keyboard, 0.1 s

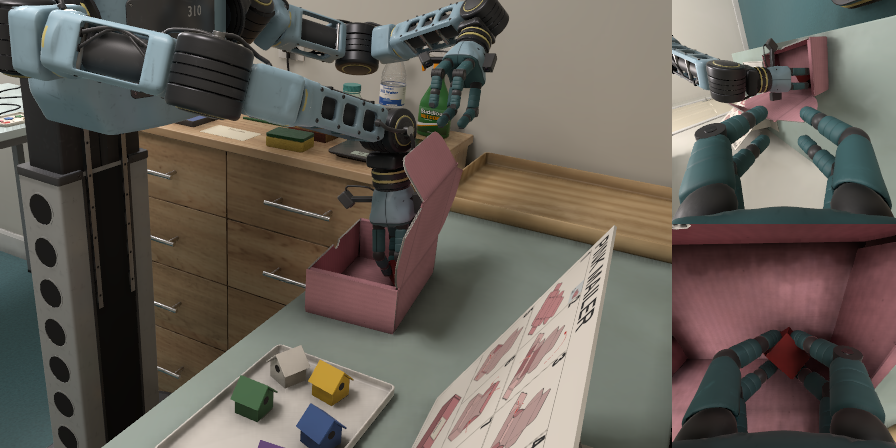R 129 481 977, 17 98 -8, 39 0 92, 8, tips 19 -10 130, 19 14 130, -19 11 130, -19 -15 130. L 202 263 1125, -32 64 -70, 42 75 51, 33, tips 18 24 131, 19 -25 131, -19 -24 131, -19 24 131. Base. Camera 1313, 2 39 92, 100 -5 0

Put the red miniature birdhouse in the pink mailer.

R> x8
